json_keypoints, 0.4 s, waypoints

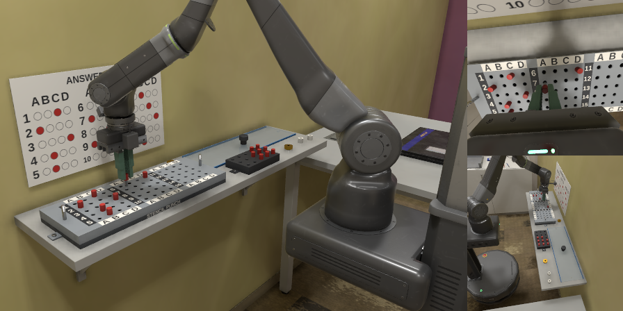R 562 256 76, 0 0 -100, -1 -100 0, 11. Base. Camera -270 814 498, 61 -71 -36, -76 -65 1
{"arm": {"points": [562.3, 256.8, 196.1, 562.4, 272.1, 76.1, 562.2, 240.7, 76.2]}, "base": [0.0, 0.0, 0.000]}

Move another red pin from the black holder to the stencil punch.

{"arm": {"points": [561.9, 256.7, 175.4, 561.9, 269.6, 55.4, 561.7, 243.0, 55.5]}}
